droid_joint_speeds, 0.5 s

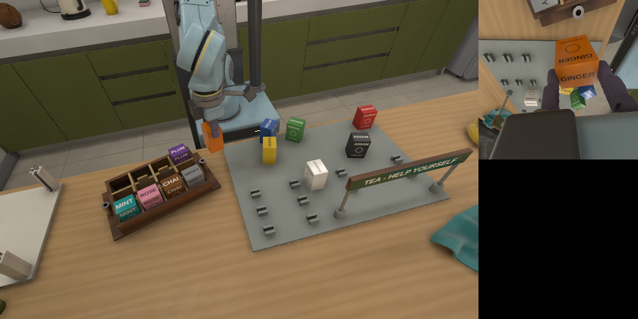R joints 23 9 15 119 -19 60 54, 434 -64 173, 0 0 -100, -97 -23 0, 46. Torso joints 429. Base. Camera 899 -95 555, -68 13 -72, 24 97 -6

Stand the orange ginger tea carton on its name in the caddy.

[-0.02, 0.01, -0.20, -0.01, 0.02, 0.00, 0.78, 0.40, 0.000, 0.000, 0.000, 0.000]
